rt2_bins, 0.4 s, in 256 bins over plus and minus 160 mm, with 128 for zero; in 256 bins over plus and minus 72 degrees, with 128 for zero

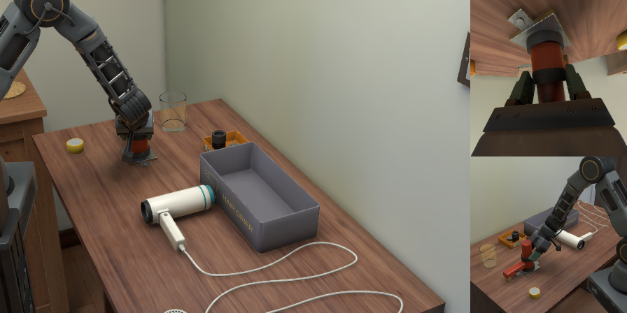R 333 -348 81, 66 0 -75, 1 100 0, 56. Base. Camera -1198 -421 919, 85 -11 -51, -11 -99 3

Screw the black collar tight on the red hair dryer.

0 128 129 128 128 128 122 133 128 128 128
